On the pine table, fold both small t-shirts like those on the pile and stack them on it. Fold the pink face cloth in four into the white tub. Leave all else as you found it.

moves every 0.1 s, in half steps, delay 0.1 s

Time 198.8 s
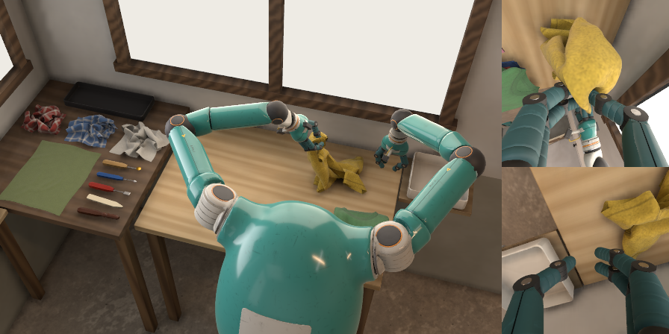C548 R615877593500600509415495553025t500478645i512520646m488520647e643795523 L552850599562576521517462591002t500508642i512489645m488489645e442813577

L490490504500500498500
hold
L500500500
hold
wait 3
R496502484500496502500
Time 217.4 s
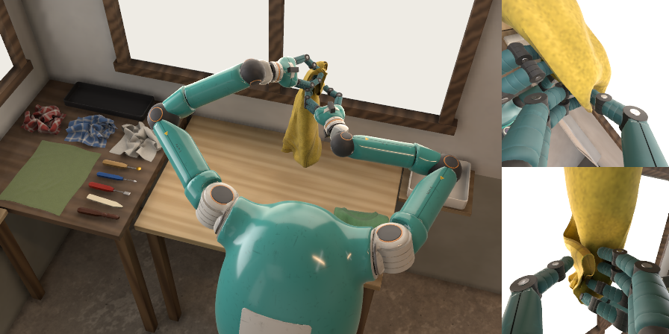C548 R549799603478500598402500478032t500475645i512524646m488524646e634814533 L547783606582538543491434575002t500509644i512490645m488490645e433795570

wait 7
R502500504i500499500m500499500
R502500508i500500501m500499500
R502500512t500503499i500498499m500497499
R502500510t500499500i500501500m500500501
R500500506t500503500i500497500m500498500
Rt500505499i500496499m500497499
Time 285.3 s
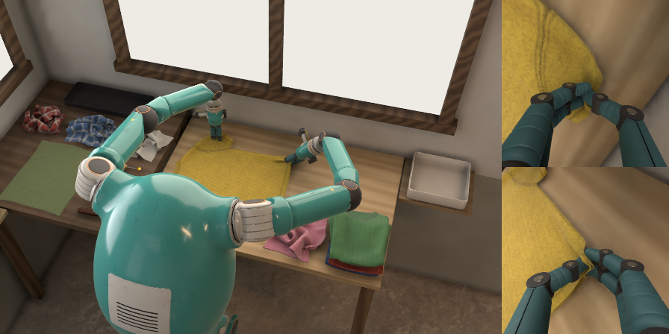C548 R530900621446578531576530558000t500496641i512507645m488505645e567839531 L463901655501600502500498600000t500504642i512500642m488492645e409829605

R498486494512486496500 L492462494508506498500
R496488494512486496500t500514492 L492462492506506498500
R498484494514486494500 L492458496508508498500
R498486494512486494500 L492462496508508500500
R498488494512486496500 L494468494506506498500
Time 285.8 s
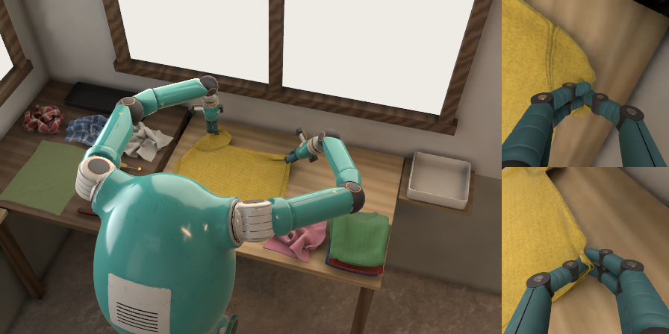C548 R530897620446577533569518570000t500496642i512507645m488505645e569838528 L461891654503599510506490599000t500504642i512500642m488492645e397823608

R498490496512486496500 L496476496506506498500
L498488498
L500496500
hold
L500500500
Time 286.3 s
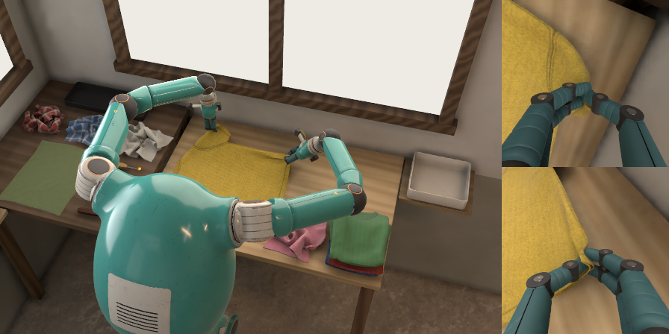C548 R529895619445577533564512576000t500496642i512507645m488505645e569838526 L460887654504599513509487599000t500504642i512500642m488492645e393820609

hold
hold
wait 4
R500498494508492496500 L496494488502502500500
R498494488514484494500 L492486474502506500500
R496492484518480492500 L488480462500506502500
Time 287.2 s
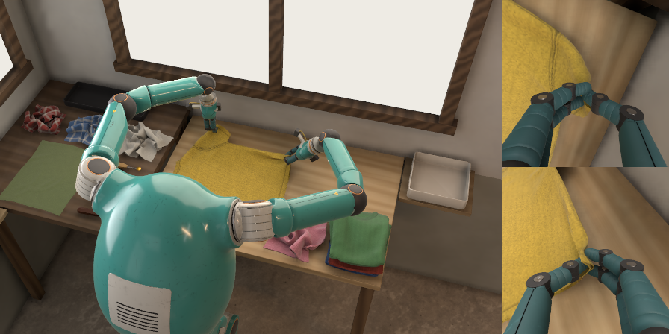C548 R529894618445576534559507580000t500496642i512506645m488505645e570838525 L459885651504599514511486598000t500504642i512500642m488492645e390819609

R494492482518480492500 L486480456500506502500
R496492482518480494500 L484482454500506500500e466482502
R496494482516480494500 L484486454498506500500
R496498480516482492500 L486492456498506502500
R496500482518482492500 L488500458500506502500
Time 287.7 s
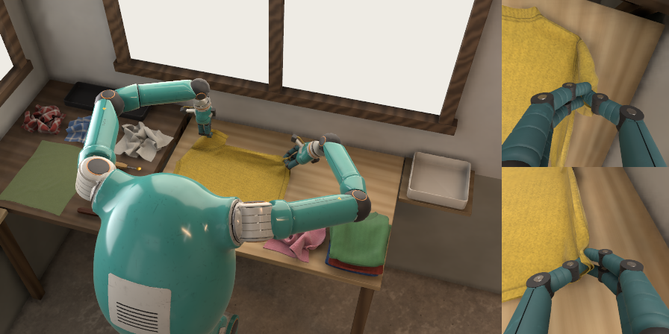C548 R528893614443574536545492589000t500496641i512506645m488506645e572838520 L456881640504599513516486598000t500504642i512500642m488492645e383816609

R496502482520482492500 L488504458
R496504482518484492500 L486506460500504500500
R496504482518484490500 L488506462498504500500
R496504484518484490500 L488506464498504502500
R496506484516484490500 L490512464
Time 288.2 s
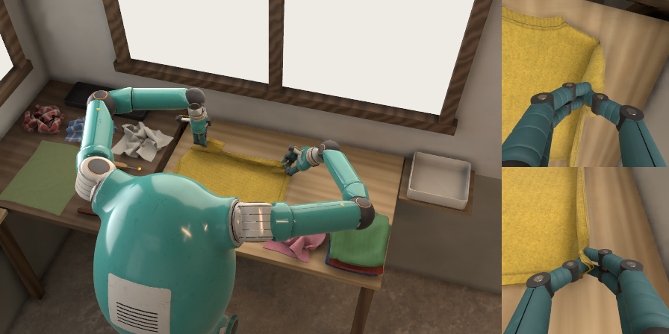C548 R527893609444573540529473592000t500496641i512506645m488506645e574839514 L452882629504599513520486597000t500504642i512500642m488492645e376816609

R496508484516484490500e506496484 L490520466
R496510486516486490500 L492526470
R496512486516486488500 L492528472
R496512486516486488500 L492528472
R496512484514486488500 L492530470
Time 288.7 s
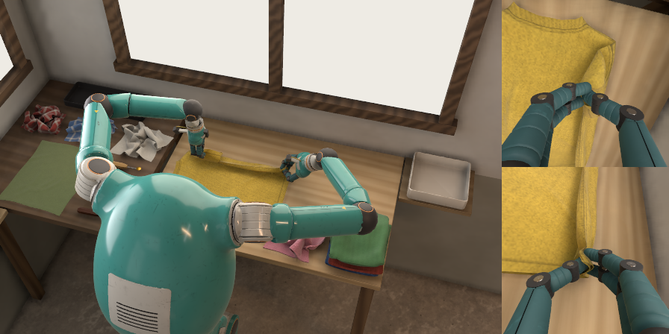C548 R526896605445572543513457589000t500496641i512506645m488506645e575838509 L450888621504599513521487597000t500504642i512500642m488492645e374819608

R496512486514488488500 L494532472502500498500
R496514486512488490500 L494534474504500498500
R496516488512488490500m500486493 L494534478504502500500e496512498
R496512490512488490500 L496528482504502500500e498508498
R498508494 L498516488
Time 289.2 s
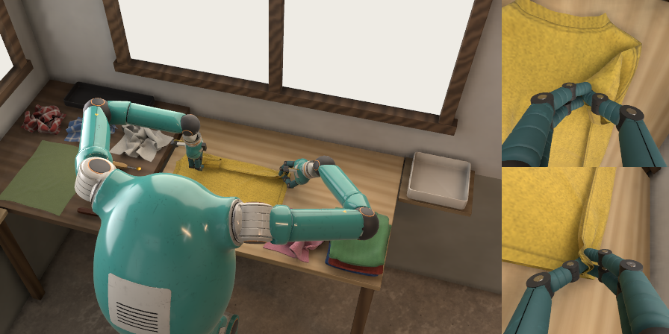C548 R525899601447572545498445584000t500496641i512505645m488506645e576839506 L448897614505599515522484596000t500504642i512500642m488492645e372823607

R500502498502498498500
hold
hold
R500502496502498498500 L496502494508500498500
R498502492504496496500 L492502484514500496500
R496502490504496496500 L490502474518500494500
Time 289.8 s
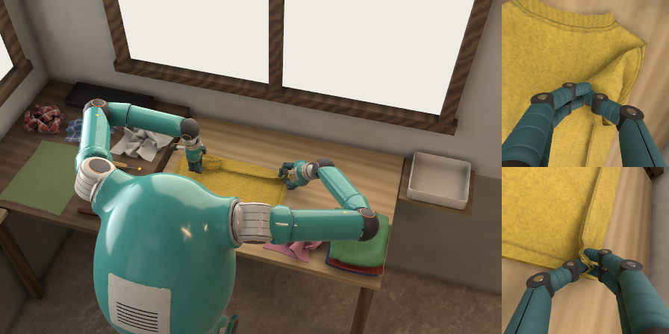C548 R525900600448572546494443582000t500496641i512505645m488506645e576839504 L447898612506598520521479596000t500504642i512500642m488492645e371824607

R496502488504496496500 L488504470518498494500
R498504488506496496500 L488506470516500496500
R498502488506496496500 L488504472516500496500
R498502490504496496500 L490504474516500496500
R498502490504496496500 L492502478516500494500
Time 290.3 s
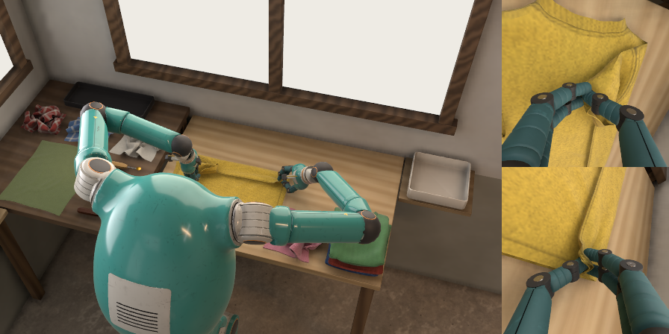C548 R524901598449572547489440579000t500496641i512505645m488506645e577839502 L445899605510594533520465592000t500504642i512500642m488492645e369826606

L496500488510500496500
R500500500502498498500
R500500502
hold
hold
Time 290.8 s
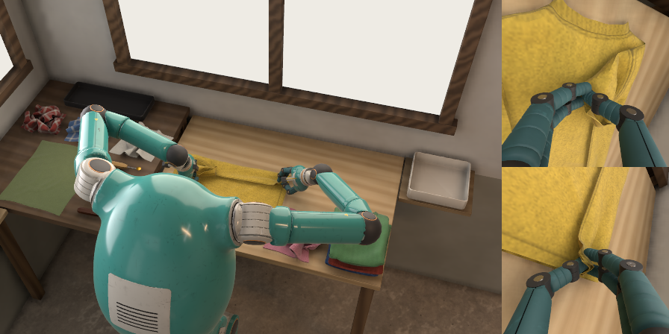C548 R523901596449572548486438578000t500496641i512505645m488506645e577838501 L444899602513591540519458589000t500504642i512500642m488493645e368829606

L500500500
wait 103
L498504498
R500500498 L498510496
R500502498 L498512494
Rt500514493i500487494 L498510494
Rt500509496i500491496m500491496 Lt500490495i500503499m500511496
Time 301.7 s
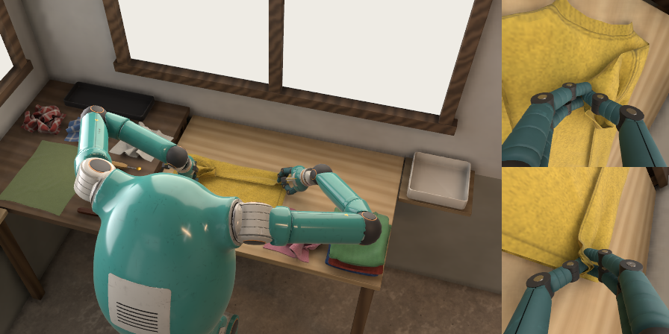C548 R523901596449572548486438578000t500496641i512505645m488506645e577838501 L444901602513591540519458589000t500504642i512500642m488493645e368830605

Rt500498501i500501500m500501500 L500502498t500502500i500494502m500501499
Rt500490503i500507501m500507501 L500500498t500510503i500487504m500494501
R500500498t500488504i500508502m500508502 Lt500511503m500493501
Rt500488503i500508501m500507501 Lt500510503
Rt500495502i500504501m500503501 Lt500504501i500496501
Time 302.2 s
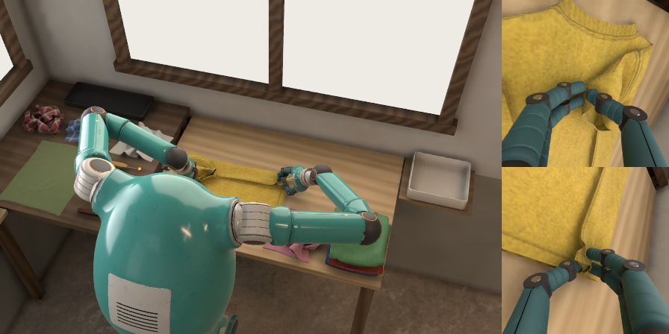C548 R523901596449572548486439578004t500489644i512511646m488511646e577838501 L443901601513591540519458589004t500511645i512490646m488489646e368830605

Rt500499500i500501500m500501500 Lm500499500
Rt500498500i500502500m500503500 Lt500503500i500496500m500497500
Rt500497500
Rt500498500m500502500 L500498498
Rt500498500
R500498498t500497500i500501500m500501500 Li500499500m500499500
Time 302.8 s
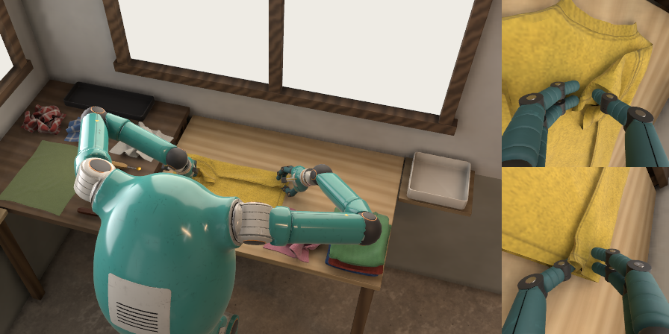C548 R523901596449572548486438578016t500483645i512516647m488516647e577838500 L443901601513591540519458589017t500518646i512484646m488484646e368830605

R510490492498500496500 L498498496496500502500
R520478484496498492500t500497501i500502500m500502500 L498494490492500502500t500501500i500499500m500499500
R524468478496496492500 L496490488488500502500i500499500
R522464474494496492500t500500501 L496486490488500504500
R508462468492496486500t500501500 L498480496488500504500
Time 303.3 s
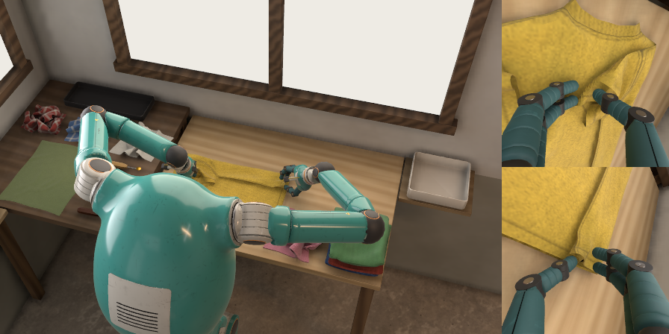C548 R527897593452575546482441579021t500480646i512518647m488518647e578833498 L443900599511593535519463591019t500519646i512483646m488482647e368829606

R496460464488496482500 L502472502488500504500
R488460456486496480500 L502464506486500504500
R486460452486496480500 L502460506486500504500
R486460452486496480500 L502458508486500504500
R486462454486496482500t500499500i500501500m500501500 L502462508486500504500
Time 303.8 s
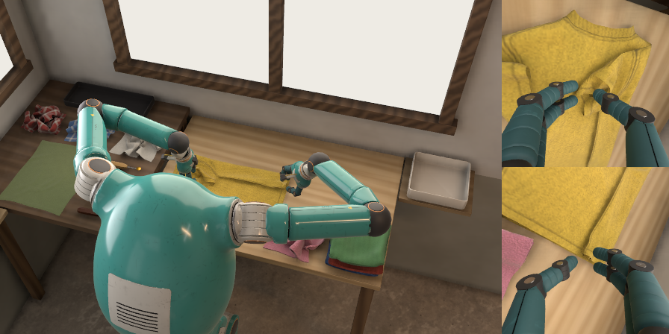C548 R526886581465587535470454584020t500481646i512518647m488518647e580818496 L443891599508597523521476595020t500519646i512482646m488482647e367820607

R486468462486496482500 L502468506486500504500
R488476470488496482500 L502474506488500504500
R492486484492498488500 L502484504492500504500
hold
hold
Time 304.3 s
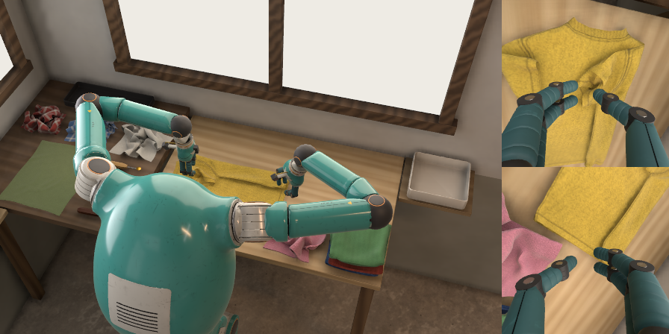C548 R524879573477594526462467587022t500480646i512519647m488519647e580815498 L443884601504599513521486597020t500519646i512482646m488482647e368817607

hold
R498502496498498498500 L496504494498484498500
R494506492496498496500 L494506488496468496500i500499500m500499500
R490510490494498494500 L490506484494460496500
R488512488494498494500 L488506482494460496500
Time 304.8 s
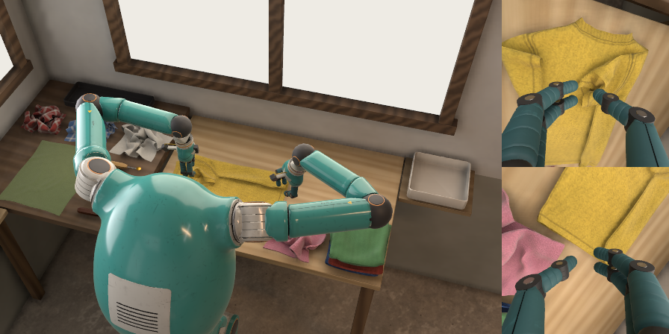C548 R523880571479595523461470587022t500480646i512519647m488519647e580816499 L443885599504599512506488599020t500519646i512482646m488482647e367818607

R488512486494498494500 L488508480494462496500
R488514482494500494500 L488510478494462496500t500501500e488502498
R486516482496500492500 L486510474494462496500e486506496
R484516482496498492500 L484510474494462496500e484512494
R484514482494498494500 L484512474494462496500e482514494
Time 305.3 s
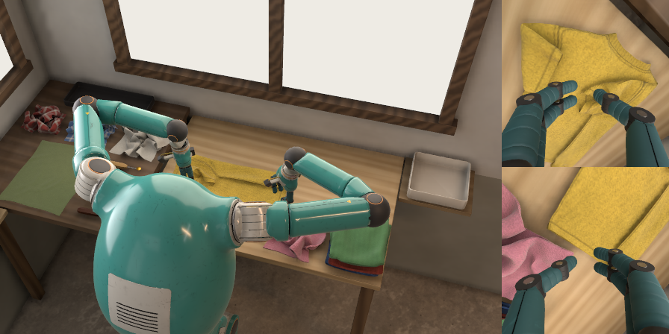C548 R520884568484597518459476588022t500480646i512519647m488519647e580819502 L439887593504600508474494596021t500520646i512481646m488481647e364820606

R484518480494498494500 L484512472494460496500t500501500i500499500m500499500
R484518480494498494500 L484510472494460496500
R484518482494498494500 L484512474494462496500
R486518484494498494500 L486514476494462496500
R486518484496498494500 L488514478494462496500
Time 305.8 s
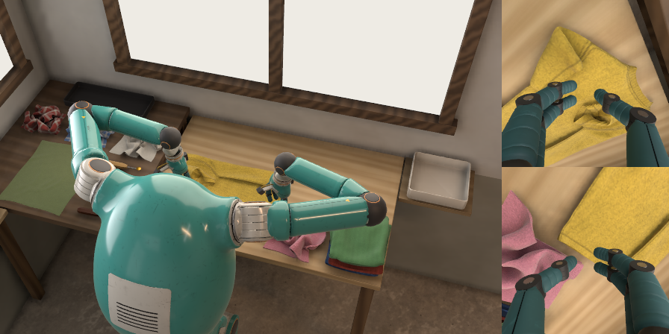C548 R516888562489599513456483588022t500480646i512519647m488519647e579824507 L435890586506600504441501581023t500521646i512481647m488481647e360824604

R488518486496498494500 L488512480494462496500
R490518488494500494500 L490514482494462496500
R492520494494500494500 L494516488494466498500
R494522496494500496500 L496520492494470500500
R494524498494500496500 L498522494496472500500
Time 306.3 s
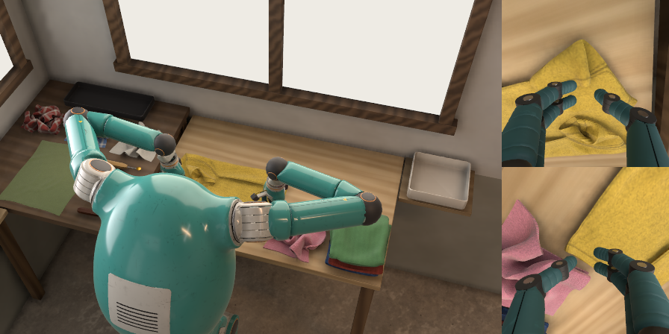C548 R513893559495600508454490588022t500480646i512519647m488519647e577829511 L432894581508600500417507555023t500521646i512480647m488480647e356828602

R494524496494500496500 L498522494496472500500
R496524498494500496500 L498522494494474502500
R498522500494500496500e492512516 L498522496496474502500
R498522500e494510510 L498520498498484502500
R500522500e496510502 L498516500
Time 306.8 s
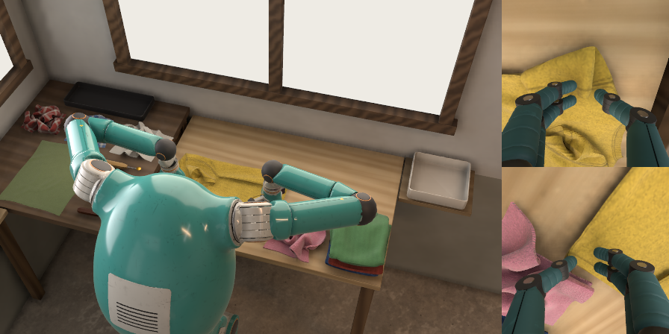C548 R512900558498600503454497589022t500480646i512519647m488519647e575834515 L432899579507600498406508532023t500521646i512480647m488480647e355833600

R500520498 L500514500
R500516500 L500512500
R500510500
L500502500
Lm500499500
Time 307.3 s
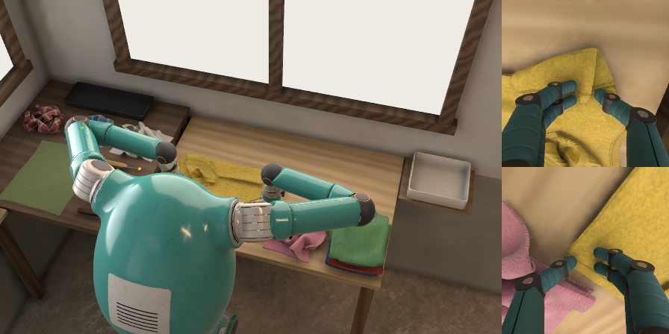C548 R512903558499600502454497588022t500480645i512519647m488519647e574836515 L432903579507600498405507530023t500521646i512481646m488481647e355835600

hold
Lt500501500i500499500
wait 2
R500506500t500501500i500499500m500499500 Lt500499500
R498506502t500504499i500497499m500496499 Lt500496498i500503499m500503499
Rt500508497i500494498m500493498 Lt500491497i500507498m500507498
R498506502t500513496i500490497m500490497 L502500500t500486495i500511497m500511497
R500504502t500514494i500489496m500489496 Lt500483493i500513495m500513495
R500502502t500512496i500490497m500490497 Lt500486494i500512496m500512496
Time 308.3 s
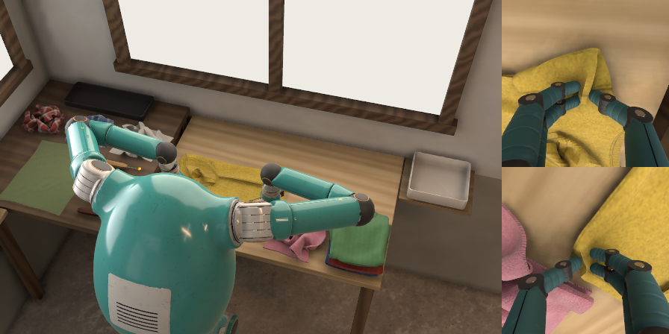C548 R511904559499600502453497588006t500489642i512512644m488512645e574837516 L432903579507600498405507530006t500510642i512488644m488488644e355835600

Lt500492497i500508498m500508498
R498500502t500507498i500493499m500493498 Lt500493498i500507498m500507498
Rt500512494i500489496m500488496 Lt500490496i500509497m500509497
Rt500513493i500488495m500487495 Lt500488495i500511496m500510496
R500502502t500514493i500488495 L502502500m500511496
R498502504m500487495 Lt500488494i500512495
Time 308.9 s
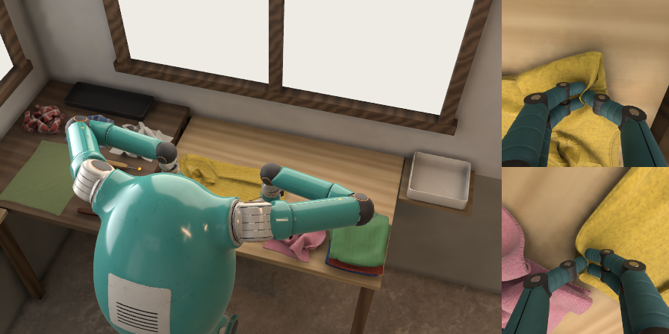C548 R511904559499600502454497588000t500493642i512507644m488508644e574837516 L432903579507600498405507530000t500504641i512492644m488493644e356835600

Rt500515492m500487494 Lt500487493m500512495
Ri500488495 Li500513495m500512495
R498502502 L500500500
R498502504
Rm500487494 Lt500486493m500512494
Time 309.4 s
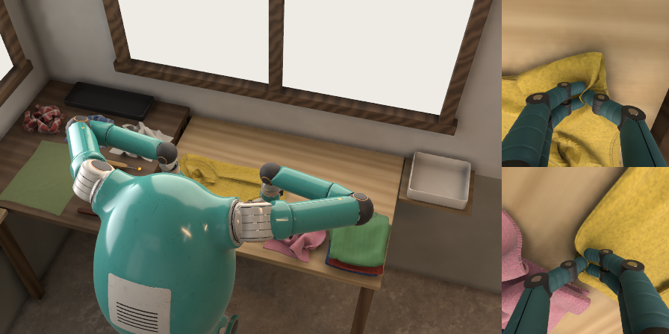C548 R511904560499600502454497588000t500494642i512506644m488507644e573837517 L432903579507600498405507530000t500505641i512493644m488493644e356836600

hold
Rt500515492 Li500513494m500513494
hold
Lt500486492
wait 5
R500494500500506502500 L500492502
R502486500500512504500 L502482502
R502480500502516504500 L504474504
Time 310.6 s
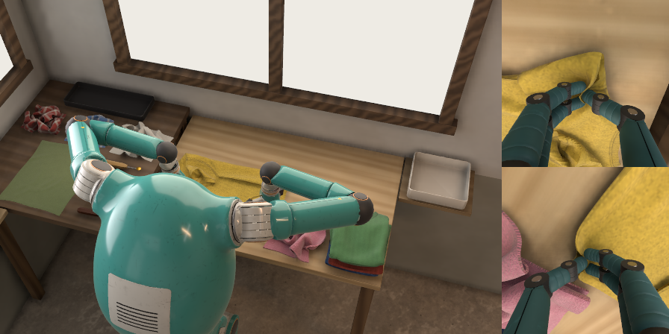C548 R511902560497600502457497590000t500494642i512506644m488507644e574837517 L432901579507600498405507530000t500504642i512493645m488493645e356835600

R502476500502516504500t500515492i500488494 L504470504
R502478500500516504500 L502472504
R500482500500514504500 L502478504
R500490500500508502500
R502496500500504502500 L500496500
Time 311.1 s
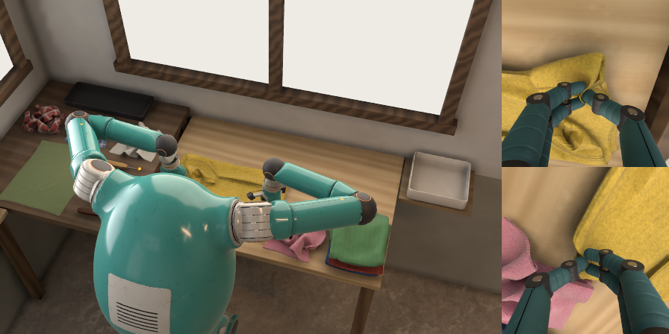C548 R511898560495600504469495595000t500494642i512506644m488507644e575834515 L433895581507600498405507530000t500504642i512493645m488493645e356831601

hold
hold
hold
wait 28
L500508500
L498516498
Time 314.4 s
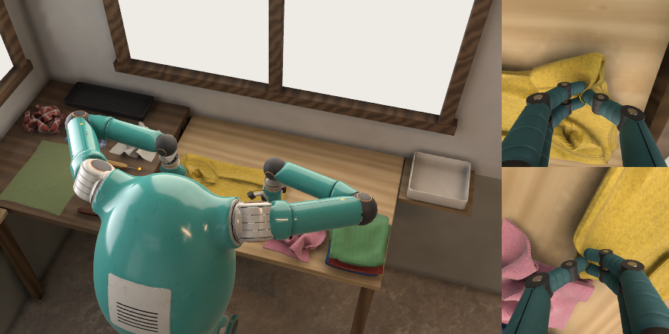C548 R511897560494600504470494595000t500495642i512506644m488507644e575834514 L433895580507600498405507530000t500504642i512493645m488493645e356831601

L496522496
L496522496
L496522496
L496518496m500513494
Lt500491495i500509496m500509496
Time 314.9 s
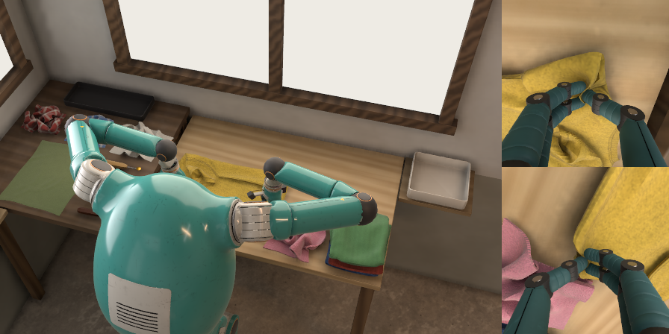C548 R511897560494600504470494595000t500495642i512506644m488507644e575834514 L432901580507600498405507530000t500504642i512493645m488493645e356834600

L498502500t500503501i500499500m500499500
Lt500512504i500492502m500492502
L496500500t500512504i500492502m500491502
Lt500516503i500487502m500487502
Lt500509501i500492501m500491501
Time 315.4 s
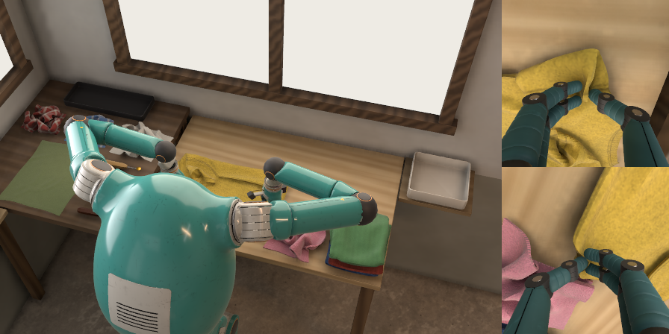C548 R511897560494600504470494595000t500495642i512506644m488507644e575834514 L431901579507600498405507530011t500515645i512487646m488487646e355835600

L500498502t500505500i500495500m500495500
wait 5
Lt500497499i500502499m500501499
L498502500t500494498i500505499m500504499
Lt500498500i500502500m500501500
Lt500495498i500504499m500504499
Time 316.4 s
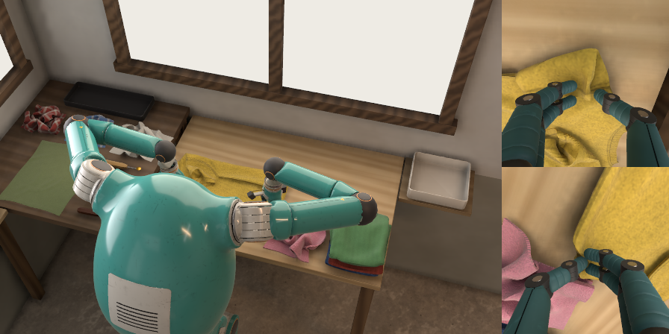C548 R511897560494600504470494595000t500495642i512506644m488507644e575834514 L431901580507600498405507530019t500518645i512483646m488482646e354834600

Lt500501501i500499501m500500501
Lt500498500i500502500m500502500
Lt500500502i500501501m500501501
L498500500t500497499i500503499m500502499
Lt500492497i500507498m500507498
Lt500489496i500509497m500509497
Lt500490496i500508497
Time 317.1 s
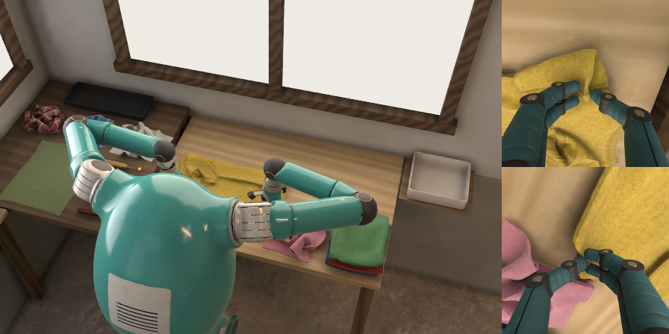C548 R511897560494600504470494595000t500495642i512506644m488507644e575834514 L430901580507600498405507530011t500514644i512486646m488485646e354834600

Lt500487494i500511496m500511496
L498500502t500486493i500512495m500512495
hold
L498500500i500512496m500511496
L498500500t500488494i500512495
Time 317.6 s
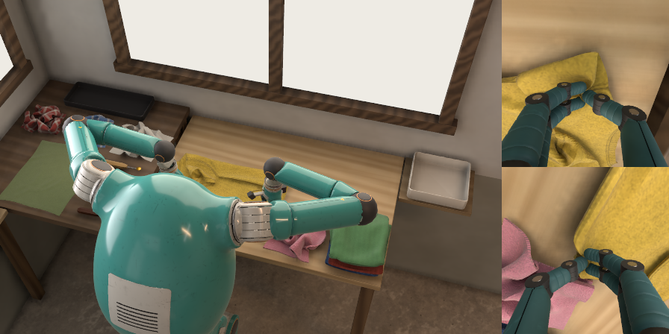C548 R511897560494600504470494595000t500495642i512506644m488507644e575834514 L430901580507600498405507530000t500505641i512493644m488493643e354834600

Lt500487494
Lt500486493i500512495m500512495
hold
Li500513494
Lt500485492m500513494
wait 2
L502490502i500514494
L504482506
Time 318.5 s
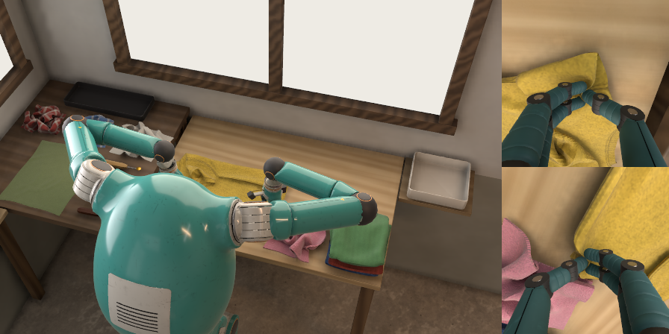C548 R511897560494600504470494595000t500495642i512506644m488507644e575834514 L430901580507600498405507530000t500504642i512494645m488493644e353834599

L506474508e504478508
L508472508
L508474508
L506478508
hold
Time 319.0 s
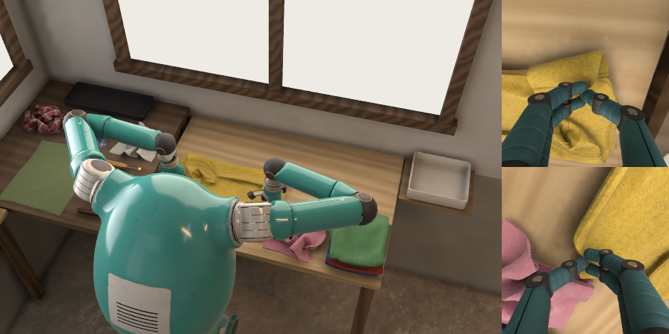C548 R511897560494600504470494595000t500495642i512506644m488507644e575834514 L432894582507600498405507530000t500505642i512494645m488494645e355830601

L502496500
hold
L500500500
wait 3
R500500502500510500500 L502492504
R500498504498518500500 L506482510498502500500
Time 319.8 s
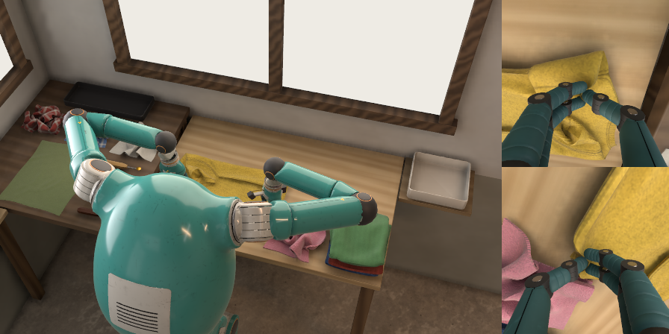C548 R511897560494600504470494595000t500495642i512506644m488507644e575834514 L432893582507600498405507530000t500505642i512494645m488494645e355829601

R500496504496522502500 L508476516
R502494506496524502500 L508472518498502502500
R502494506496524502500 L510470520498502502500
R500494508496524502500 L512470522498504502500
R502496508496522502500 L512476524
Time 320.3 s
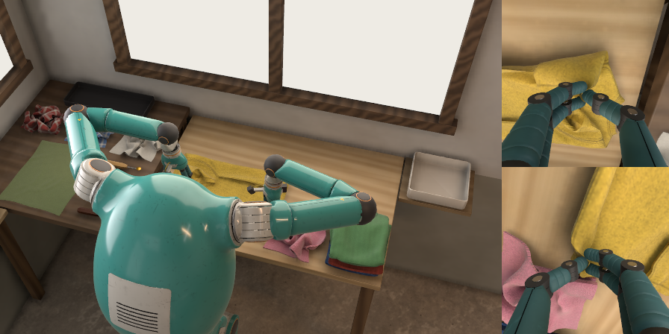C548 R512896561494600502489497599000t500495642i512506644m488507644e575834515 L434887586506600496405507532000t500505642i512494645m488494645e357825603

R502496508496522502500 L510480524498502502500
R502498508496526500500 L510490526498502502500
R502500510496528500500 L512496530498504502500
R502500512494528502500 L514500532496504502500
R504500512494528502500 L514500534496504502500
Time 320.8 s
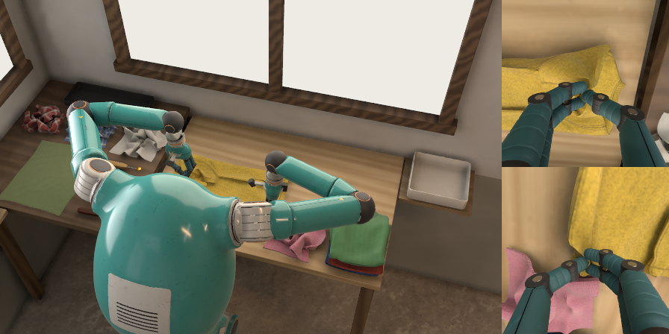C548 R512896564493600500513501599000t500495642i512506644m488507644e574835517 L437883593504600494406506534000t500505642i512494645m488494645e360822604

R504502512494530502500 L514500534496504504500
R502502512494530502500 L512500534
R502502512494528502500 L512500532498502502500
R504500512494528500500 L512500532498504502500
R504502512494526500500 L512508530498504502500
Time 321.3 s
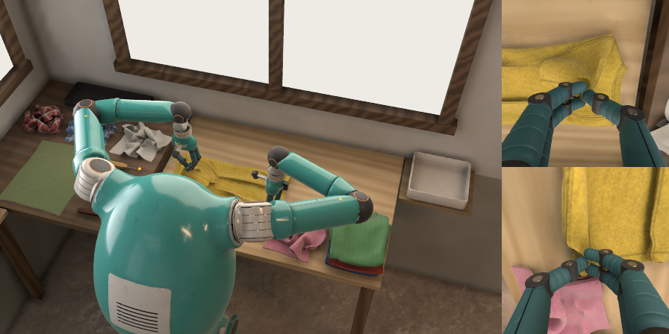C548 R513896567491599496539507592000t500495642i512506644m488507644e573837518 L440883602501600491407505537000t500505642i512494645m488494645e365823606

R504506514494524500500 L512516528498500502500
R504508514494522500500 L510524528498500504500
R504508512492522500500 L510528530498500504500
R504508512492522500500 L510530528
R504508512492522500500 L510528524498500502500e520506502
